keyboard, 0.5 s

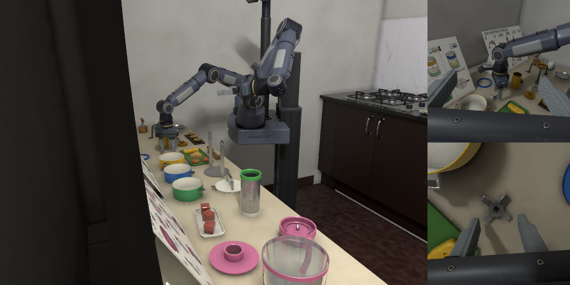R -251 536 1542, 0 100 0, -98 0 19, 50. L 49 211 1365, -88 13 46, 46 0 89, 110. Base. Camera 572, -1 31 95, 100 3 0

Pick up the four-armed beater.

R> f3 s9
